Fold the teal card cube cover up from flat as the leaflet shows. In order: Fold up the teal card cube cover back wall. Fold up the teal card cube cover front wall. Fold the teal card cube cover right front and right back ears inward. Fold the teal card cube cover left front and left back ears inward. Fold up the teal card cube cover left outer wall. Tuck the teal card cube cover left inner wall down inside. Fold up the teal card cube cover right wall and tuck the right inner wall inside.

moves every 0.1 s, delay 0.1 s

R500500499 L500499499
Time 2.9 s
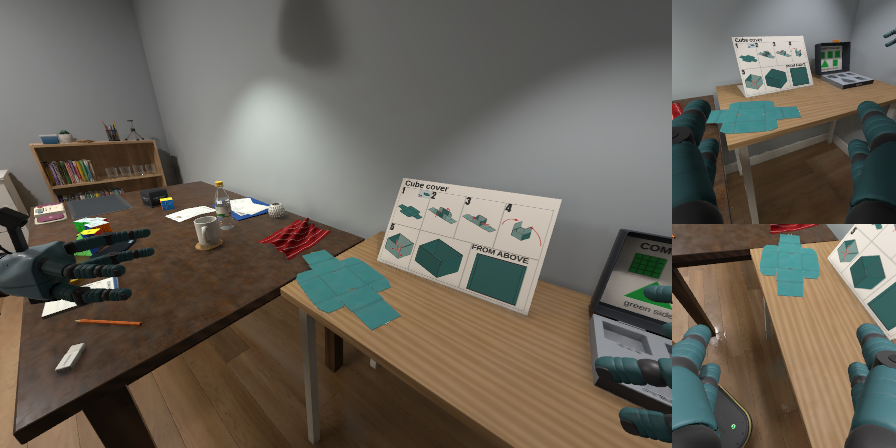C522 R566541288461557572585492553111t519434631i519566631m481566631r481434631e622578250 L420549335592507540540500408112t519566631i519434631m481434631r481566631e392600265 E508522

R500498499 L500498499
R500494499e500495500 L500494499e500495500
R500488499e500489500 L501488499e500489500
R500481499e499483500 L501481499e500481500
R500475499e500476500 L501475499e500475500
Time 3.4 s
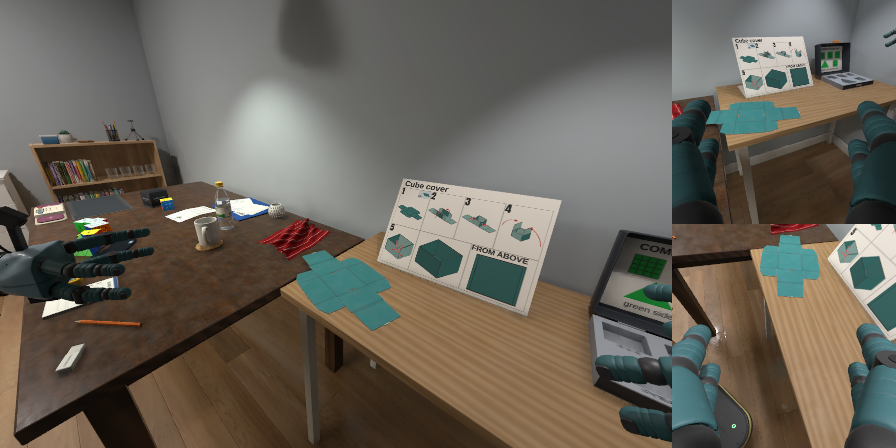C522 R566541288461557572585492553111t519434631i519566631m481566631r481434631e622578250 L420549335592507540540499408112t519566631i519434631m481434631r481566631e391600265 E508522

R501469499e501469499 L500468499e499470501
R501465499e502464498 L500464499e498467502
R501466498e502466499 L500465499e499468502
R500468498e501468500 L500468498e499470501
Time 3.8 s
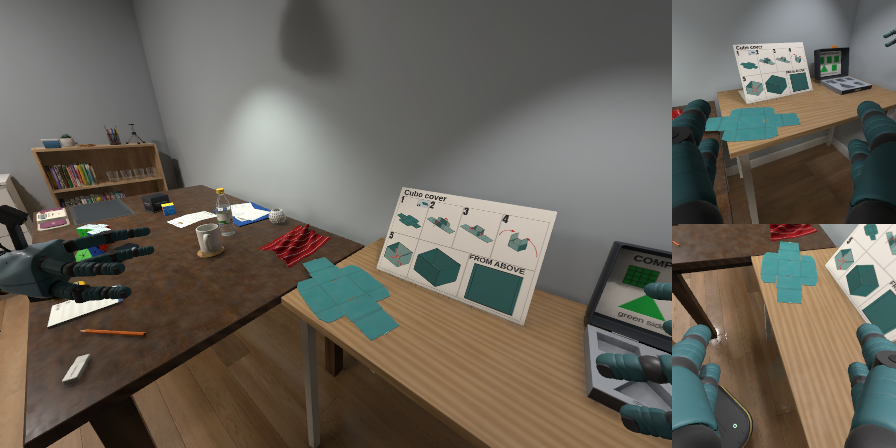C522 R566540288461557572585492553111t519434631i519566631m481566631r481434631e622577250 L420548335592507540540500408112t519566631i519434631m481434631r481566631e391599265 E508522

R500472499e500473501 L500472498e500473500
R500473499e499474500 L500473499e500474500
R500473499e500474500 L500473499e500473500
R500473499e500474500 L500473499e500473500
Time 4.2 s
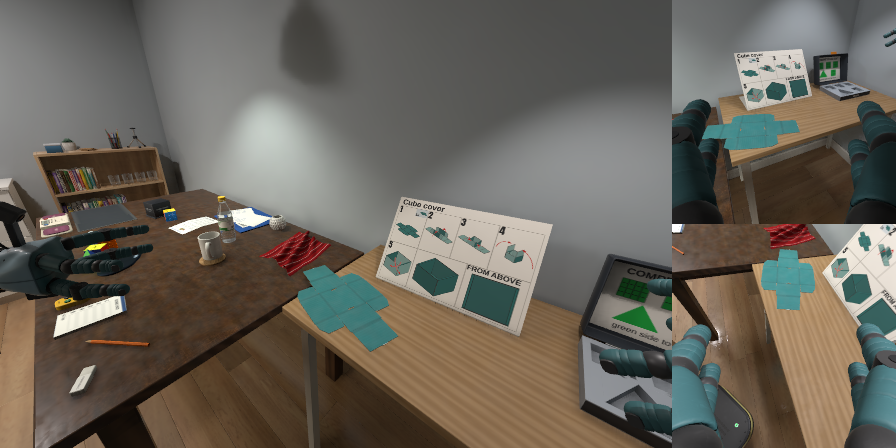C522 R566539288461557572585492553111t519434631i519566631m481566631r481434631e623576249 L420547335592507540540499408112t519566631i519434631m481434631r481566631e391599266 E508522

R500473499e500474500 L500473499e500473500
R500472499e500473500 L501472499e500473500
R500473499e500474500 L501472499e500473500
R501472499e500473500 L501471499e500472500
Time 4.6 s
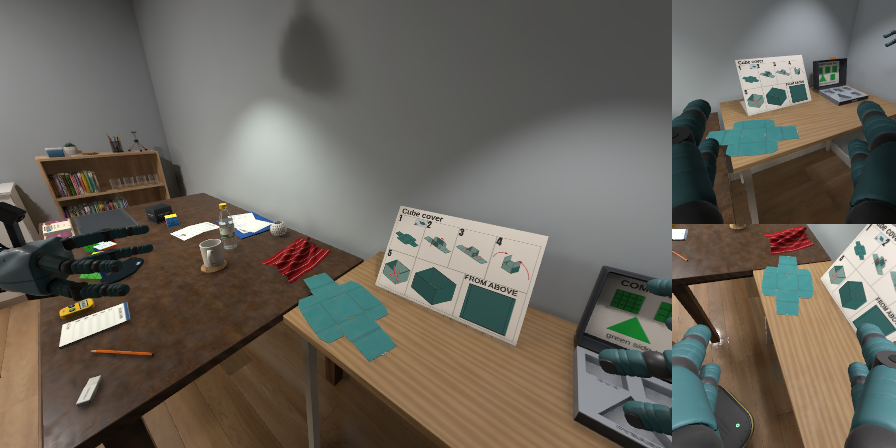C522 R566539288461557572585492553111t519434631i519566631m481566631r481434631e623576249 L420547335592507540540499408112t519566631i519434631m481434631r481566631e391599266 E508522

R501472498e500473500 L500471499e500472500
R501472498e500473500 L500472499e500472500
R500473499e499474501 L500473498e501473500
R500471499e500472500 L500471498e500472500
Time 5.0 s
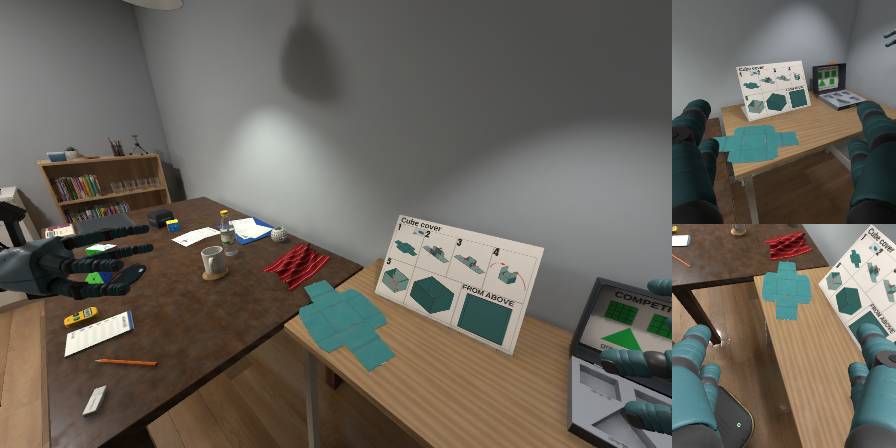C522 R566539288461557572585492553111t519434631i519566631m481566631r481434631e623576249 L420547335592507540540500408112t519566631i519434631m481434631r481566631e391599266 E508522

R500472499e500473500 L500472498e500472500
R500472499e500473500 L500471499e500472500
R500473499e499474501 L501473499e501473500
R500476499e498478502 L501476499e502475499
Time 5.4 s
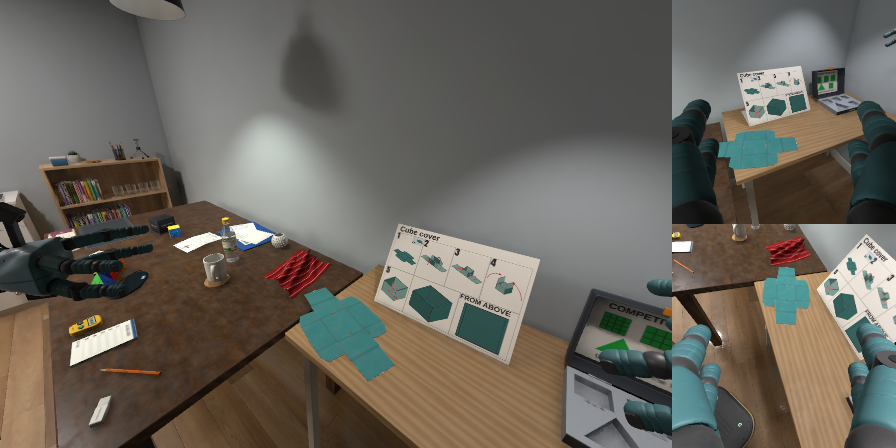C522 R566540288461557572585492553111t519434631i519566631m481566631r481434631e623576249 L420547335592507540540500408112t519566631i519434631m481434631r481566631e391599265 E508522

R500482498e497484502 L501481499e502480498
R500489498 L500488499
hold
R501497499
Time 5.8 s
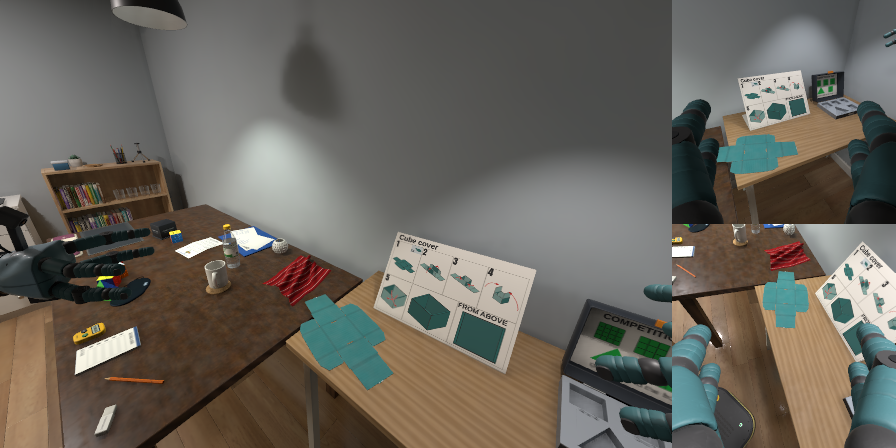C522 R566541288461557572585492553111t519434631i519566631m481566631r481434631e622578250 L420549335592507540540500408112t519566631i519434631m481434631r481566631e391600265 E508522

hold
hold
hold
hold
B502502497
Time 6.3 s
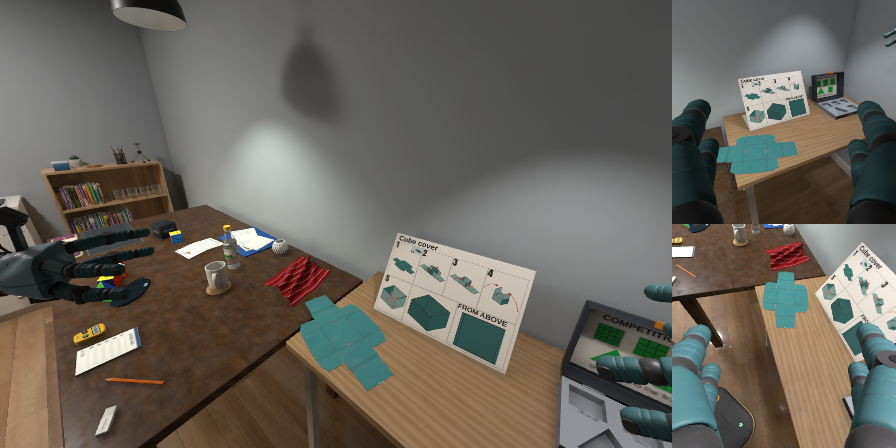C522 R566541288461557572585492553111t519434631i519566631m481566631r481434631e622578250 L420549335592507540540499408112t519566631i519434631m481434631r481566631e391600265 E508522

B508508491
B515516482
B523523474
R496500503 B530529466
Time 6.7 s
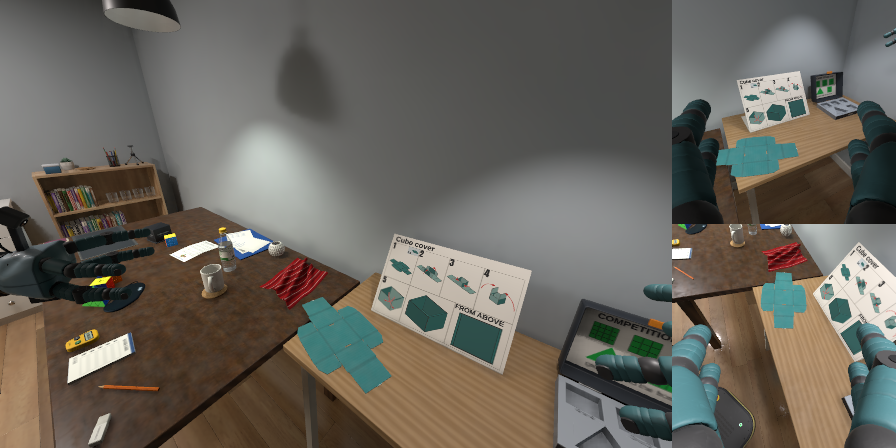C522 R566541289460556573585492553111t519434631i519566631m481566631r481434631e621578251 L420548335592507540540500408112t519566631i519434631m481434631r481566631e390600267 E508522

B536535459
B541540452
B545544448
B548547445
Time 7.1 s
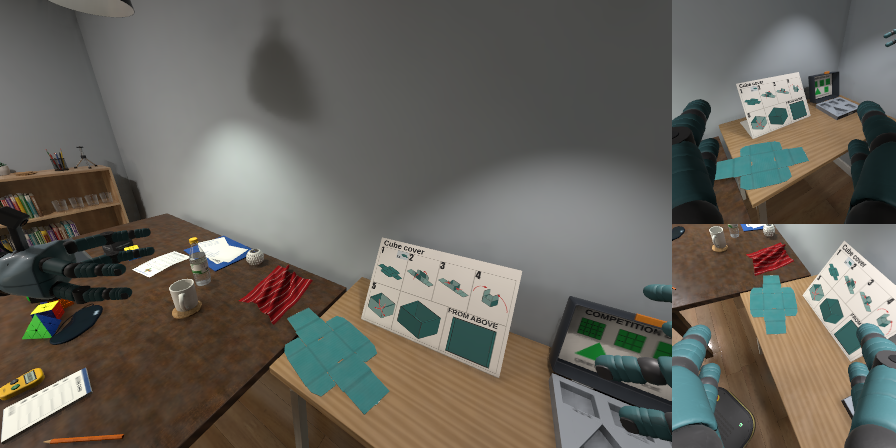C522 R566541288461557572585492553111t519434631i519566631m481566631r481434631e622578250 L420548335592507540540500408112t519566631i519434631m481434631r481566631e391600266 E508522

B550548443
B551548442
B551548442
B549546444
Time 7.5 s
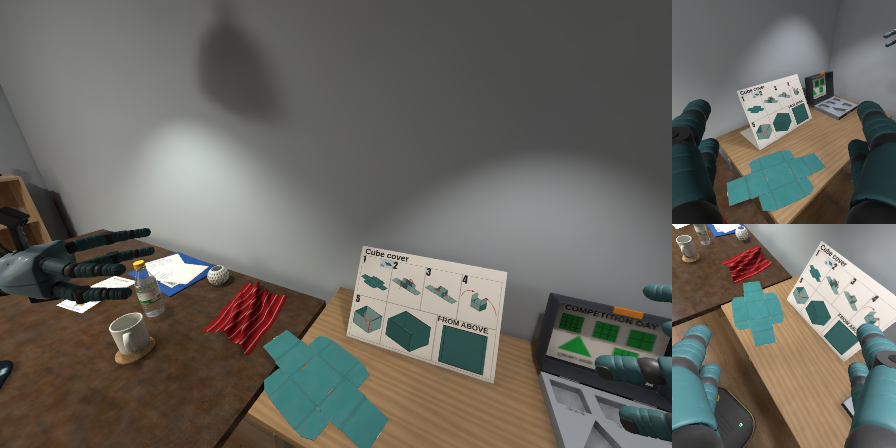C522 R566541288461557572585491553111t519434631i519566631m481566631r481434631e622578250 L420549335592507540540499408112t519566631i519434631m481434631r481566631e392600265 E508522

B545543448
B540540453
B535535459
B530529466
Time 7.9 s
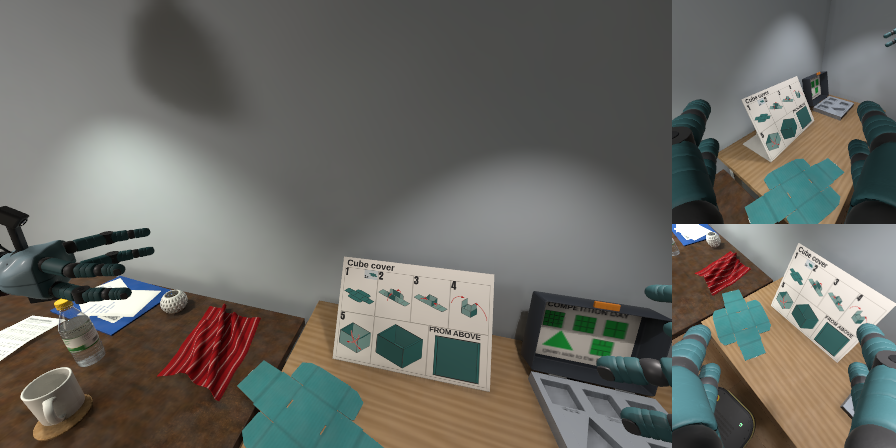C522 R566541288461557572585492553111t519434631i519566631m481566631r481434631e622578249 L420549335592507539540499408112t519566631i519434631m481434631r481566631e392600264 E508522

B523523474
B516516481
B508508490
hold
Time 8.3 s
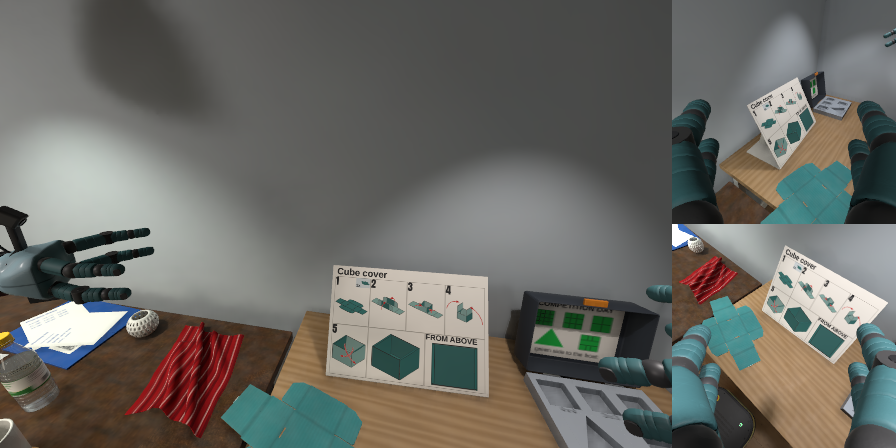C523 R566541288461557572585492553111t519434631i519566631m481566631r481434631e623578249 L420549334592507539540499408112t519566631i519434631m481434631r481566631e392600264 E508522

hold
hold
hold
hold
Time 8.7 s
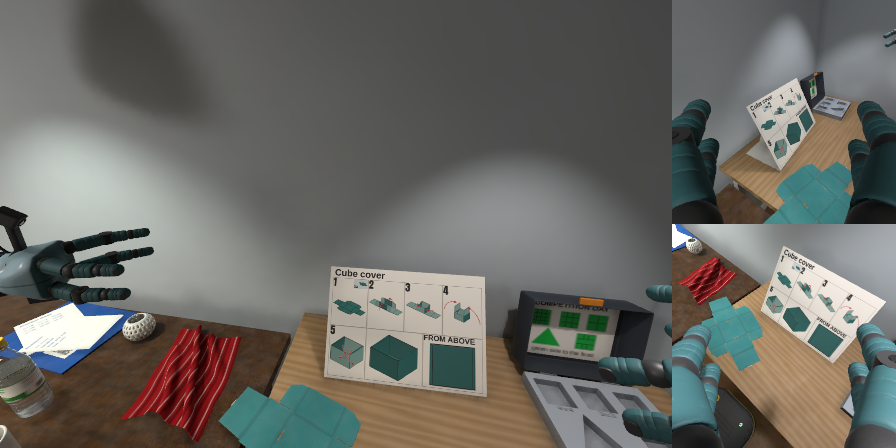C522 R566541288461557572585492553111t519434631i519566631m481566631r481434631e622578250 L420548335592507540540500408112t519566631i519434631m481434631r481566631e391600266 E508522

hold
hold
hold
hold
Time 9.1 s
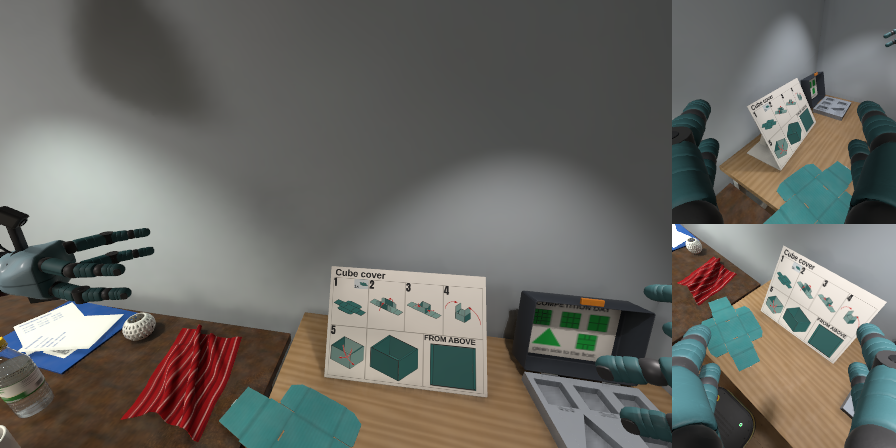C522 R566541288461557572585492553111t519434631i519566631m481566631r481434631e622578250 L420549335592507540540499408112t519566631i519434631m481434631r481566631e391600265 E508522

hold
E499503
E493521
E483551
E473584
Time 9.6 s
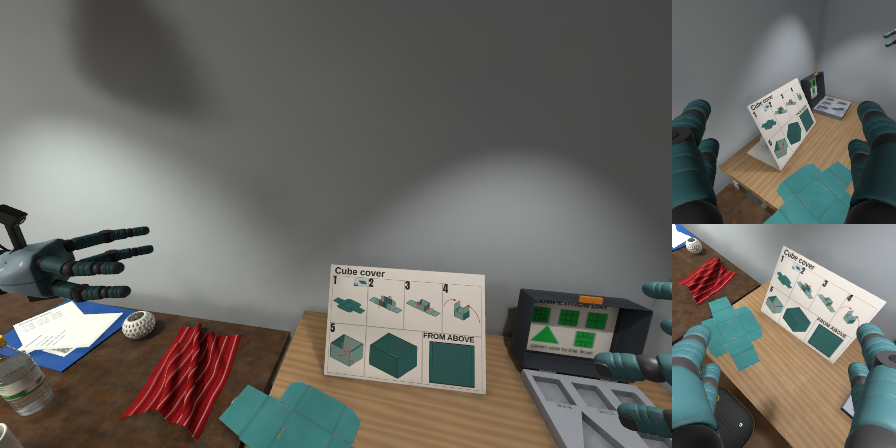C523 R565541289460557572584492553111t519434631i519566631m481566631r481434631e622577251 L419548334591507540540499408112t519566631i519434631m481434631r481566631e391600264 E507523

E466607
E464612
E469596
E479563
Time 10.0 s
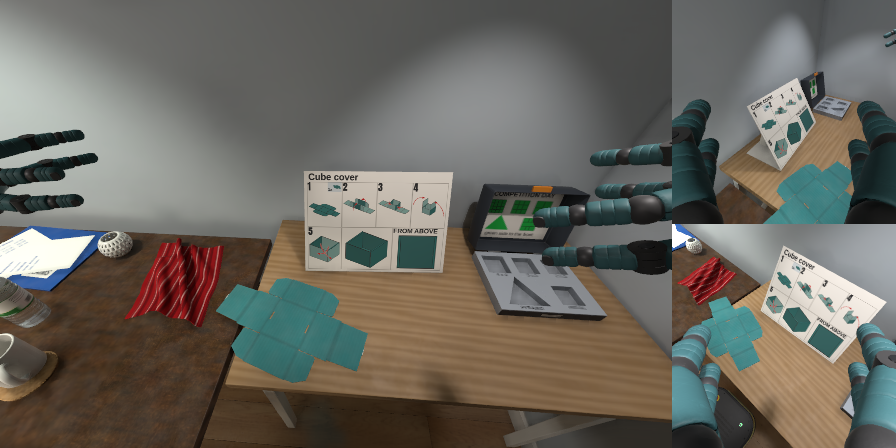C546 R557533299451557566577492564111t519434631i519566631m481566631r481434631e618570269 L407540326585507552552500414112t519566631i519434631m481434631r481566631e387592253 E500545

hold
hold
hold
hold
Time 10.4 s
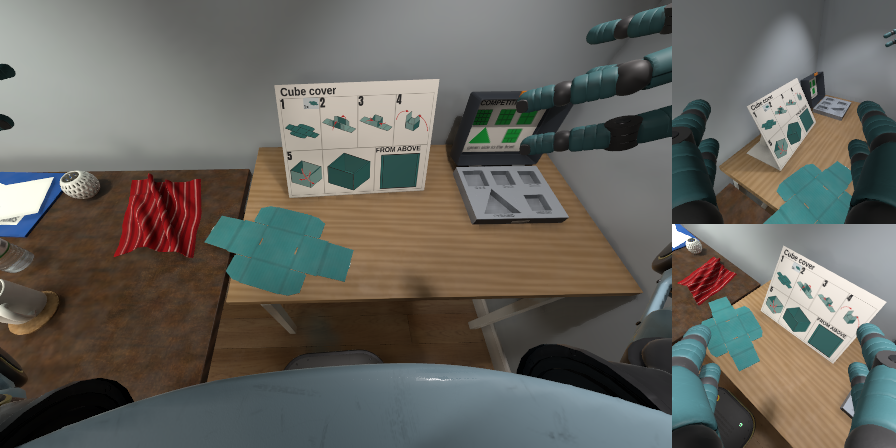C558 R552529306447557563572492569111t519434631i519566631m481566631r481434631e615566281 L400537322581507558558500418112t519566631i519434631m481434631r481566631e386588248 E496558

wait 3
Lt500504498i500496498m500496498r500504498
Lt500513493i500487493m500487493r500513493
Lt500522487i500478487m500478487r500522487
Lt500523484i500476484m500476484r500524484
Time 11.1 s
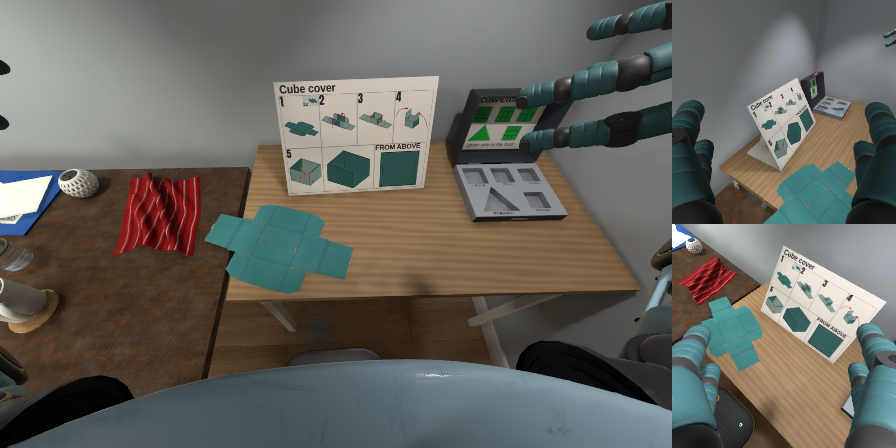C558 R552529306446557563572492569111t519434631i519566631m481566631r481434631e615566281 L400537322581507558558500418112t519575627i519426627m481426627r481574627e386588248 E496558

hold
hold
hold
hold
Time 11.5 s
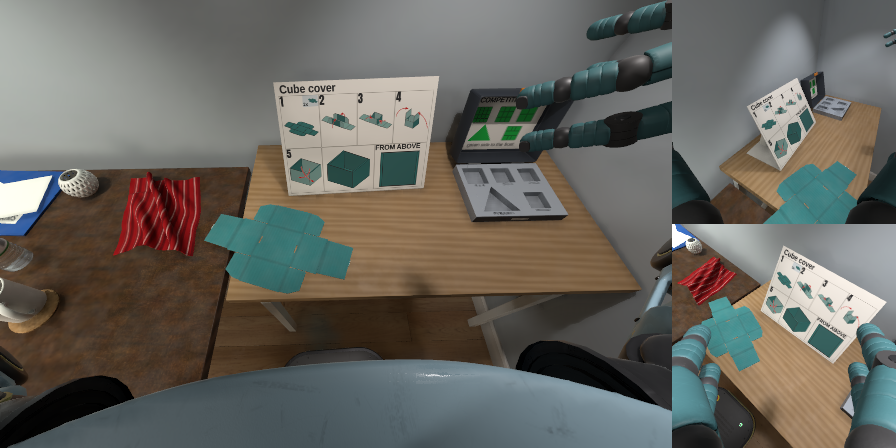C558 R552529306446557563572492569111t519434631i519566631m481566631r481434631e615566281 L400537322581507558558500418112t519592615i519406614m481406614r481594614e386588248 E496558

Li500499499m500499499r500501499
Rt500496498i500504498m500504498r500496498
Rt500486493i500514493m500514493r500486493
Rt500478487i500522487m500522487r500478487
Rt500477485i500524484m500524484r500476484
Rt500485488i500517487m500517487r500483487
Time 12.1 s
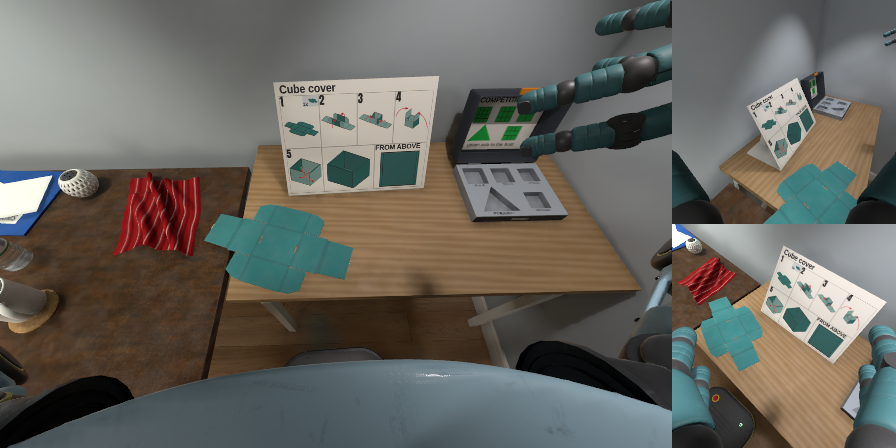C558 R552529306446557563572492569111t519421624i519577625m481577625r481423625e615566281 L400537322581507558558500418112t519592615i519406613m481406613r481594613e386588248 E496558

hold
hold
hold
hold
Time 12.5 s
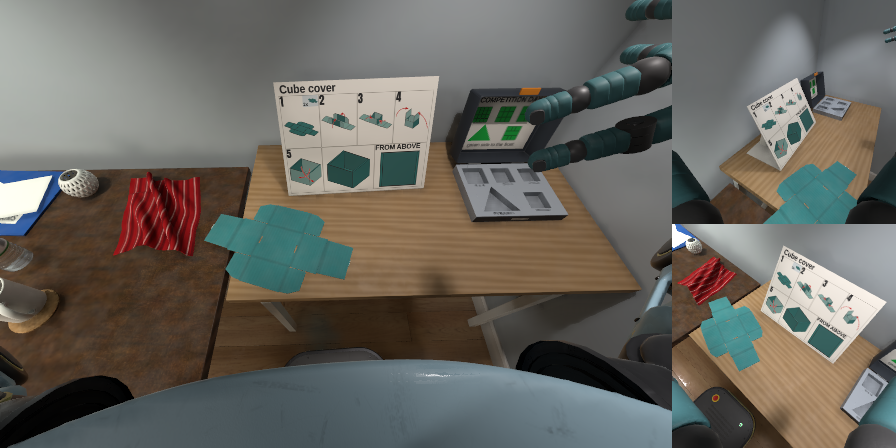C558 R552529306446557563572492569111t519408614i519593614m481593614r481407614e615566281 L400537322581507558558500418112t519592615i519406613m481406613r481594613e386588248 E496558

L503500500499500500500
L508501503497501502500
L518503509494502503500e498495506
L529506515490503506500e497491510
L540511520485503508500e496488513
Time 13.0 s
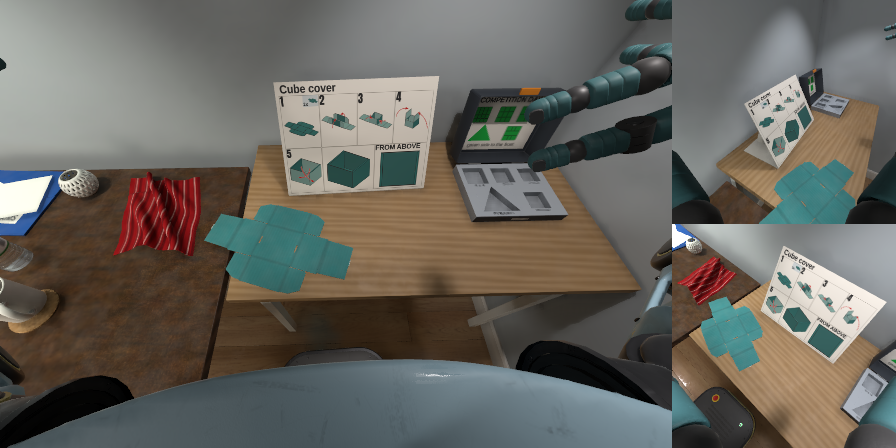C558 R552529307446557563572492569111t519408614i519593614m481593614r481407614e615566281 L403537324582510556557497418112t519592615i519406613m481406613r481594613e386587248 E496558

L549517523481502511500e495484515
L556524523478501514500e494481516
L561532522476500517500e493478516
L561540519474497520500
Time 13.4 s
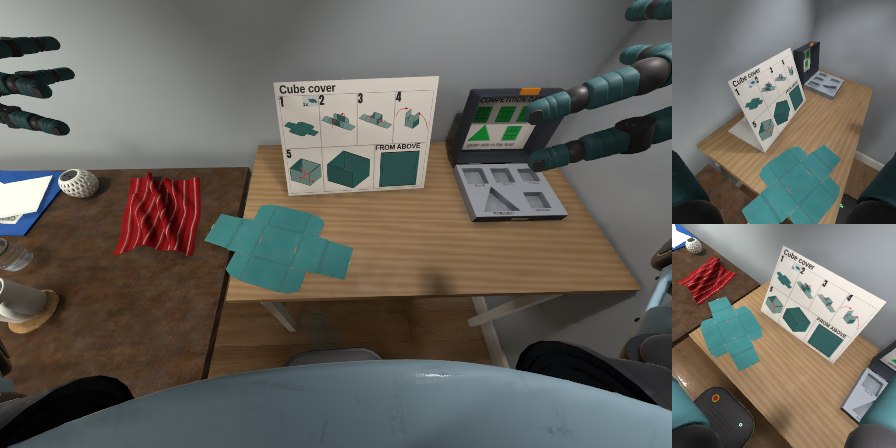C558 R552529306447557563572492569111t519408614i519593614m481593614r481407614e615566281 L418543331581531550555487418112t519592615i519406613m481406613r481595613e384583252 E496558

L558549514474494523500
L551558509474491524500e492471512
L542564503476488525500e492470509
L531569497477486526500e491469505
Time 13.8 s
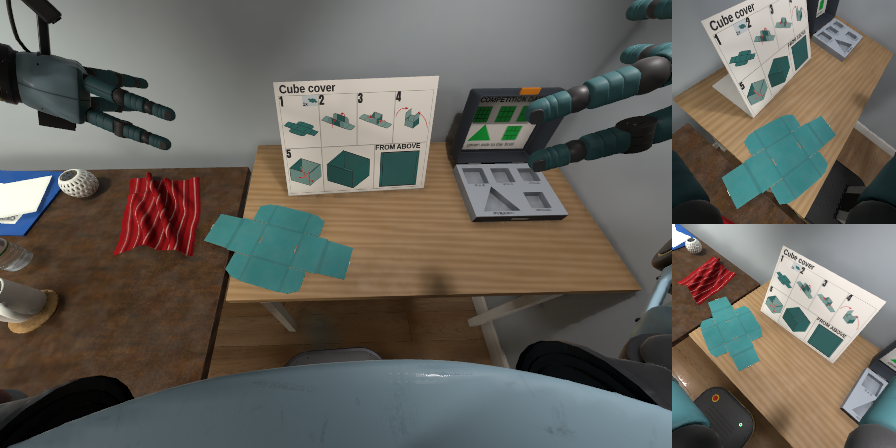C558 R552529306447557563572492569111t519408614i519593614m481593614r481407614e615566281 L436559336567562540564478426112t519592615i519406613m481406613r481595613e382575257 E496558

L519572491480484525500e492471502
L507572486482482524500e492472498
L497569482485481522500e493475496
L490564479487481521500e492477493
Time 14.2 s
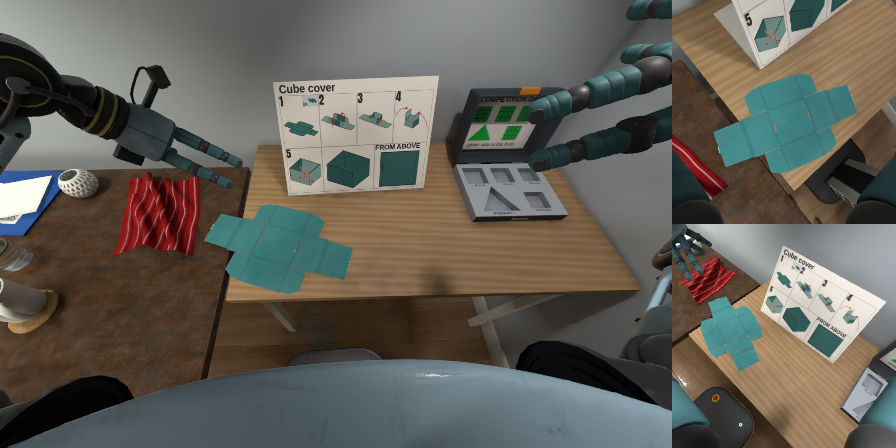C558 R552529306446557563572492569111t519408614i519593614m481593614r481407614e615566281 L442582334541585532581483443112t519592615i519406613m481406613r481595613e379566258 E496558

L485558476489482518500e494480493
L483551475491484515500e495484492
L483544476493486512500e495487491
L484536478494488510500e495490491
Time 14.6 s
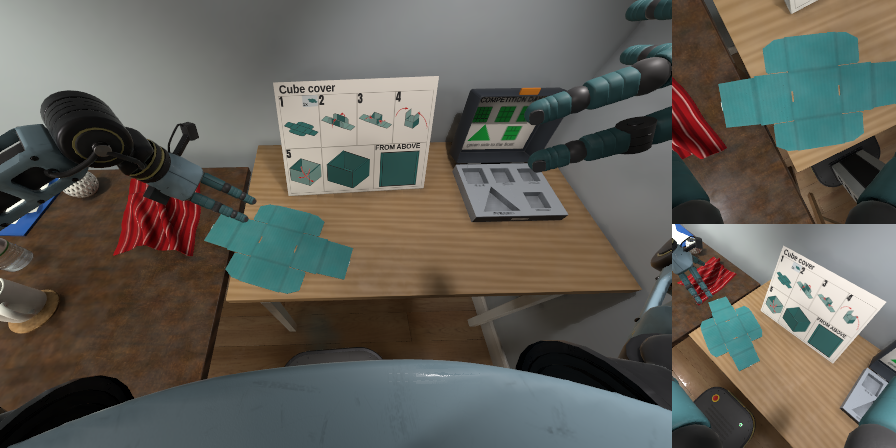C558 R552529306446557563572492569111t519408614i519593614m481593614r481407614e615566281 L437601327518595527592494462112t519592615i519406613m481406613r481595613e377559256 E496558

L486527481495490507500e497494493
L490519486497493505500e498496495
L494511491498496503500e499497498
hold
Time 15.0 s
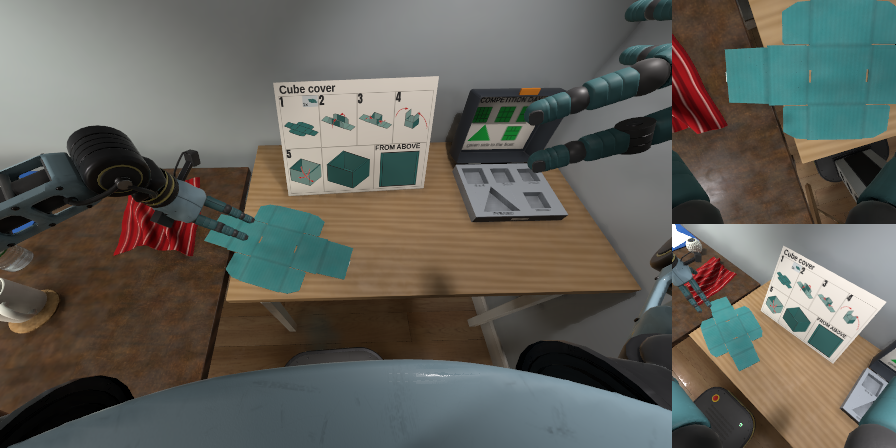C558 R552529306446557563572492569111t519408614i519593614m481593614r481407614e615566281 L433610322508597524596499472112t519592615i519406613m481406613r481595613e376557253 E496558

L499502497
hold
hold
hold
hold
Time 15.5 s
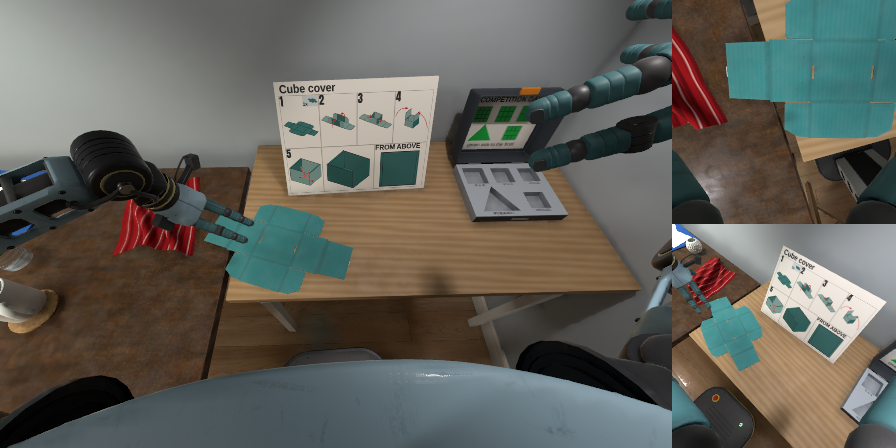C558 R552529306446557563572492569111t519408614i519593614m481593614r481407614e615566281 L432611321507597523596500473112t519592615i519406613m481406613r481595613e376556253 E496558

hold
L500499499
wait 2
R496502503496500501500t500501501i500499501m500499501r500501501e506496492 Lt500499500i500501501m500501501r500499501
R492504507491500501500t500505504i500492506m500492506r500508506e513490485 L500499499t500495504i500507506m500507506r500493506
R488508513485501502500i500495504m500495504r500505504e517479478 Lt500495503i500505504m500505504r500495504
R486512517481503503500t500511506i500489506m500489506r500511506e518476477 Lt500489507i500512507m500512507r500488507
R486516521478505504500t500501500i500498501m500498501r500502501e511476486 Lt500495503i500511506m500511506r500489506
